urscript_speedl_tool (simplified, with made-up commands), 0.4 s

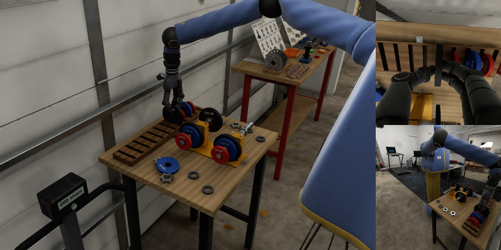R -69 719 1405, 0 100 0, 56 0 83, 9, tips 0 -16 176, 15 15 177, -15 15 178. Base. Camera 831, 0 50 86, 100 -1 0

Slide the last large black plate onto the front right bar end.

speedl(in_tool([-0.006, 0.001, -0.075, 0.00, 0.00, 0.00]), a=5)
rq_move(255)
set_thumb([0.000, 0.000, 0.000])
set_index([0.000, 0.000, 0.000])
set_middle([0.000, 0.000, 0.000])
set_base([0.000, 0.000, 0.000])
